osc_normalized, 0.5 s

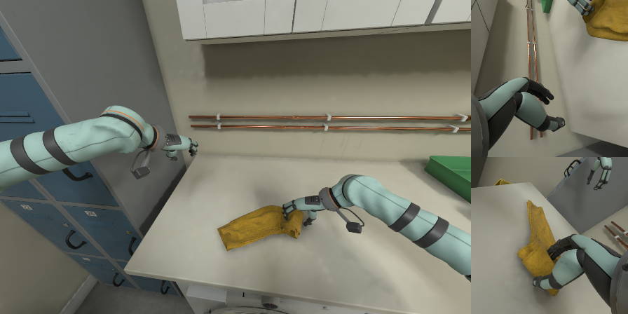R 518 -68 26, 1 15 -99, 11 98 15, 47, tips 12 9 105, 18 69 105, 3 69 105. L 523 297 225, 47 34 -81, -67 74 -8, 39, tips 12 -13 105, 18 -65 105, 3 -65 106. Base. Head 15 24. Camera 167 24 481, 81 23 -54, 25 -97 -4

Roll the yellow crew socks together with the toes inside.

[0.000, 0.003, -0.019, 0.143, -0.017, -0.002, -0.27, 0.000, 0.000, 0.000, 0.000, 0.000, 0.000, 0.000, 0.000, 0.000, 0.000, 0.000, 0.000, 0.000, 0.000, 0.000, 0.03, 0.000, 0.000, 0.000, 0.000, 0.000, 0.000, 0.000, 0.000, 0.000, 0.000, 0.000, 0.000, 0.000, 0.000]
